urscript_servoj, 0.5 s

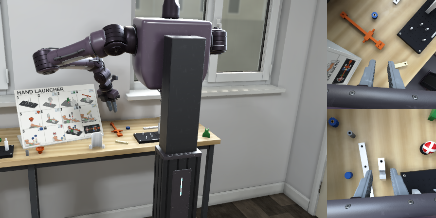R joints 80 21 -116 74 -76 -13 58, 494 -211 93, 0 -34 -94, -100 1 0, 34. L joints 46 62 -67 119 -60 -22 -101, 417 163 173, 22 -30 -93, -79 -61 1, 23. Torso joints 830. Base. Camera -1239 487 709, 90 -33 -30, -33 -94 5
servoj([1.3888, 0.3643, -2.0212, 1.2905, -1.3209, -0.2268, 1.0064]) # right
rq_move(176) # right
servoj([0.7969, 1.0906, -1.1705, 2.0706, -1.0411, -0.3905, -1.7698]) # left
rq_move(201) # left
set_torso([0.830])
set_base([0.000, 0.000, 0.0000])

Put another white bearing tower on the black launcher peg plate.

servoj([1.3210, 0.3434, -2.0483, 1.1981, -1.2484, -0.2378, 0.9460]) # right
set_base([0.000, 0.000, -0.0002])
